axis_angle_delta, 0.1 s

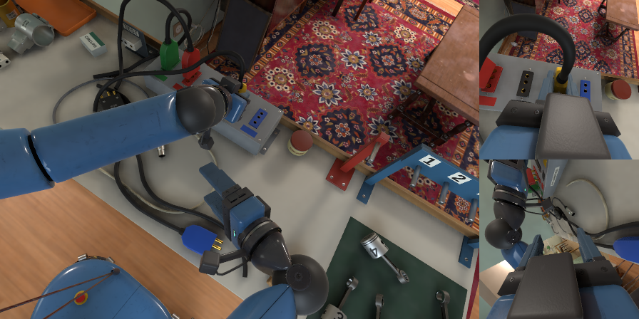R 529 -93 1011, 27 88 -39, -23 -33 -92, 68. L 756 3 974, 78 5 -62, 6 -100 0, 22. Camera 392 -179 1485, 40 14 -90, 58 -80 13

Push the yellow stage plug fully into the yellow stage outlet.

right position: 0.4 -0.1 -0.2; rotation: 0.25 0.97 0.04 0.3
left position: 0.1 0.1 -1.3; rotation: 0.10 0.99 -0.01 1.2; gripper: 0.8
